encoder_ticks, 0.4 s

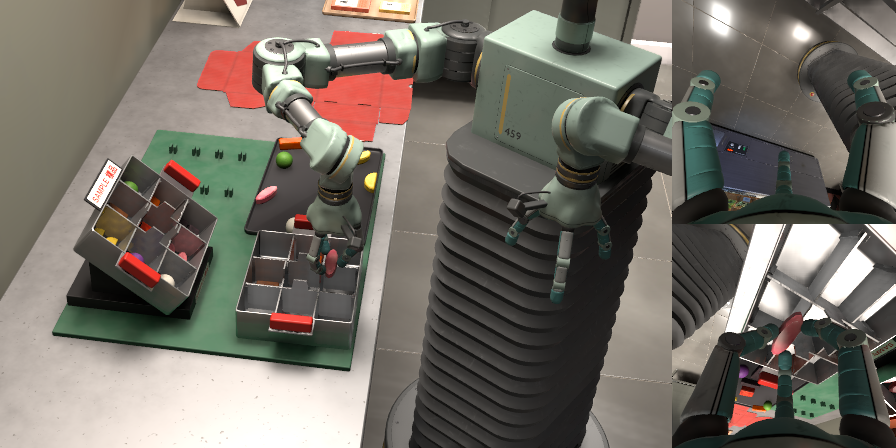R joints 92 36 -95 106 -122 110 -89, 463 -169 118, -8 -5 -100, 55 -84 0, 34, tips 0 -16 148, 25 16 147, -24 16 147. L joints 116 48 -90 112 -111 126 -69, 418 235 310, 0 0 -100, 0 -100 0, 142, tips 0 82 147, 71 -41 147, -71 -41 147. Torso joints 402. Base. Camera 1588 746 1259, -63 -51 -59, -65 76 4
3094,2457,967,3252,662,3296,1036,34,0,-16,148,25,16,147,-24,16,147,3367,2599,1026,3324,782,3487,1268,142,0,82,147,71,-41,147,-71,-41,147,402,0,0,2048

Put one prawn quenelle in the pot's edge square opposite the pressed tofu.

3079,2454,962,3249,654,3283,1038,30,0,-13,147,24,14,146,-24,14,146,3367,2599,1026,3324,782,3487,1268,142,0,82,147,71,-41,147,-71,-41,147,402,0,0,2048
